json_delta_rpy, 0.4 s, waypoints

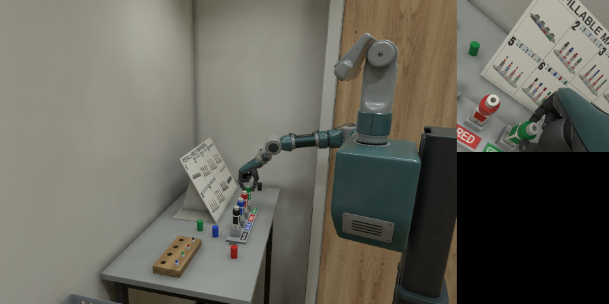R 539 -366 111, -2 -2 -100, 97 25 -2, 14, tips 16 25 124, 15 64 125, 7 45 70, -10 41 62, -22 41 56. Base. Camera 1 799 617, 46 -85 -26, -88 -48 1

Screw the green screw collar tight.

{"arm": {"position": {"x": 0.5, "y": 0.5, "z": 0.7}, "grip": 0.14, "thumb": {"thumb_x": -14.9, "thumb_y": 2.9, "thumb_z": -0.4}, "index": {"index_x": 15.0, "index_y": -1.2, "index_z": -0.1}, "middle": {"middle_x": 0.0, "middle_y": -0.1, "middle_z": 0.0}, "ring": {"ring_x": 0.0, "ring_y": 0.0, "ring_z": 0.2}, "little": {"little_x": 0.7, "little_y": 0.1, "little_z": -0.8}}, "base": {"forward": -0.1, "left": 0.1, "turn_left": 0.0}}
